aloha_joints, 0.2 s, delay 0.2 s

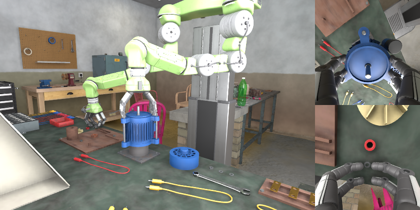R joints 37 -2 72 8 147 95 -171, 417 -480 0, -8 -2 -100, 26 -96 0, 15, tips 18 -15 131, 18 16 130, -18 16 131, -18 -15 131. L joints -24 4 68 35 51 -136 43, 524 -2 169, 0 0 -100, -84 54 0, 98, tips 19 58 148, 18 -56 147, -18 -56 147, -18 59 147. Torso joints 804. Base. Camera 1076 573 356, -75 -64 -18, -65 76 1
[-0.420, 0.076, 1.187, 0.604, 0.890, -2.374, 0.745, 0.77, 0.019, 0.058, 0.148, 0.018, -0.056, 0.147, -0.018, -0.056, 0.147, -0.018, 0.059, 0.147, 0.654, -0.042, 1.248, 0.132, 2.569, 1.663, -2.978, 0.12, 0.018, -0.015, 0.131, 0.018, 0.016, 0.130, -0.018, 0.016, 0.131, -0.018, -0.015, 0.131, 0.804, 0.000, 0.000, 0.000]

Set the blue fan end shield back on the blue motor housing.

[-0.421, 0.065, 1.202, 0.600, 0.898, -2.381, 0.754, 0.81, 0.019, 0.061, 0.147, 0.018, -0.059, 0.148, -0.018, -0.059, 0.148, -0.018, 0.061, 0.148, 0.655, -0.049, 1.257, 0.133, 2.568, 1.666, -2.980, 0.12, 0.018, -0.015, 0.130, 0.018, 0.016, 0.131, -0.018, 0.015, 0.130, -0.018, -0.015, 0.130, 0.803, 0.000, 0.000, 0.000]
